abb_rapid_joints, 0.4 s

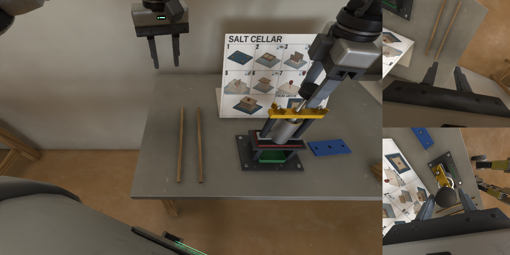R joints 126 24 -126 91 -56 73 134, 471 -125 270, 0 0 -100, -99 -11 0, 57. L joints 101 47 -87 96 -81 100 -97, 458 221 281, -1 0 -100, -53 85 1, 40. Torso joints 443. Base. Head 20 52. Camera 111 26 509, 58 21 -79, 34 -94 0
T_ROB_R: MoveAbsJ [126.2,24.4,-126.1,90.8,-56.2,73.5,134.5], vmax, fine, tool0;
T_ROB_R: g_MoveTo 57.4;
T_ROB_L: MoveAbsJ [100.7,46.9,-87.1,96.5,-81.2,100.1,-97.5], vmax, fine, tool0;
T_ROB_L: g_MoveTo 40.0;
Set_torso [442.8];
Set_base [0.0,0.0,0.0];
Set_head [20.0,52.0];

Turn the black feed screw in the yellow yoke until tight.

T_ROB_R: MoveAbsJ [120.9,27.6,-118.2,91.0,-62.6,78.2,88.0], vmax, fine, tool0;
Set_head [19.9,51.9];
